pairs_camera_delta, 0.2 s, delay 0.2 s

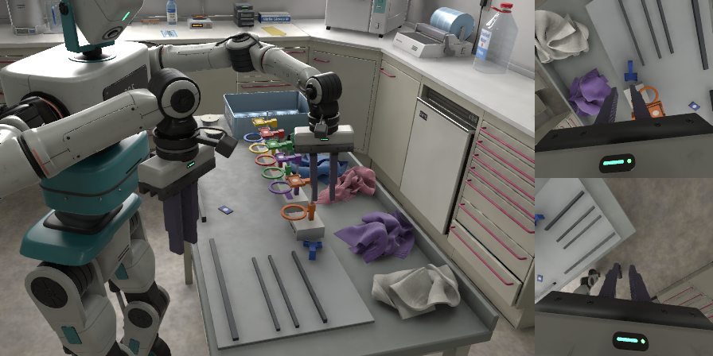R -141 106 793, -3 87 48, -51 40 -76, 24. L 133 39 1116, 5 89 46, -100 3 5, 29. Base. Camera 738, 3 -87 -49

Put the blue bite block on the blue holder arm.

R: position x=+0 y=+0 z=+0 rotation rx=+0.1 ry=+0.0 rz=+0.0 | L: position x=-19 y=+89 z=-4 rotation rx=-1.0 ry=+1.7 rz=+6.4
